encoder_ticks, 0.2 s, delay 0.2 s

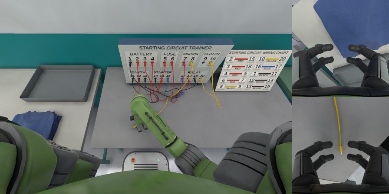R joints -41 -28 57 75 50 -129 -114, 332 45 865, -3 7 -100, -93 -38 0, 33, tips 19 -25 130, 18 25 131, -18 24 130, -18 -24 130. L joints 72 0 76 29 134 135 -57, 247 643 977, 7 -3 -100, 44 90 0, 33, tips 18 25 131, 18 -24 131, -18 -24 131, -18 24 131. Torso joints 767. Base. Head 0 60. Camera 98 3 1597, 50 0 -87, 0 -100 0
1581,1735,2696,2901,2621,582,753,33,19,-25,130,18,25,131,-18,24,130,-18,-24,130,2864,2052,2915,2379,3575,3582,1398,33,18,25,131,18,-24,131,-18,-24,131,-18,24,131,767,0,0,2048,2049,2731

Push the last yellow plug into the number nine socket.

1579,1743,2677,2900,2610,599,732,26,19,-19,130,18,20,131,-18,19,130,-18,-19,130,2864,2052,2915,2379,3574,3582,1398,33,18,25,131,18,-24,131,-18,-25,131,-18,24,131,767,0,0,2048,2049,2730
